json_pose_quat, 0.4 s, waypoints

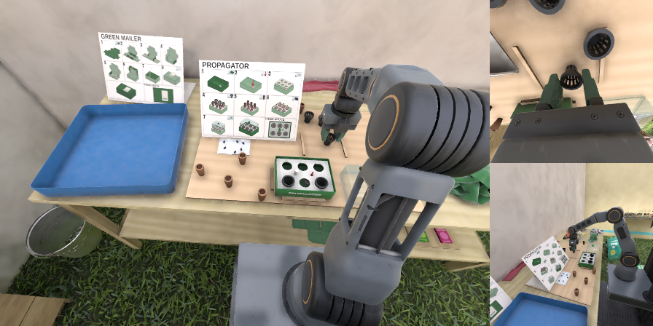R 501 -84 59, 0 0 -100, -1 -100 0, 36. Base. Camera 13 171 553, 59 3 -81, 6 -100 0
{"arm": {"position": [0.501, -0.084, 0.059], "rotation": [0.000, -1.000, 0.006, 0.001], "gripper": 0.036}, "base": [0.000, 0.000, 0.000]}

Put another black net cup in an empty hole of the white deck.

{"arm": {"position": [0.466, -0.064, 0.114], "rotation": [0.001, -1.000, 0.006, 0.000], "gripper": 0.034}}
